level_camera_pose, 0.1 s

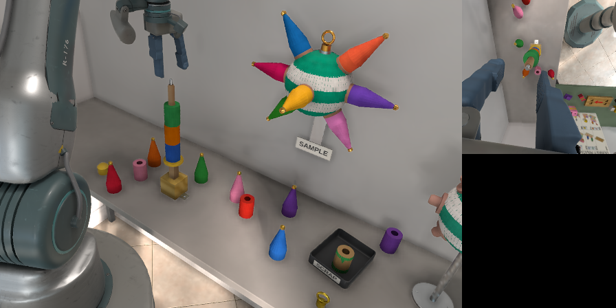R -162 369 901, 1 100 1, -75 1 -66, 60. Base. Camera 799, 4 57 82, 100 -7 0
R460592475501600501425501434060 B500500500

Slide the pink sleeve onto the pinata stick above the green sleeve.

R454594481501600501422501438060
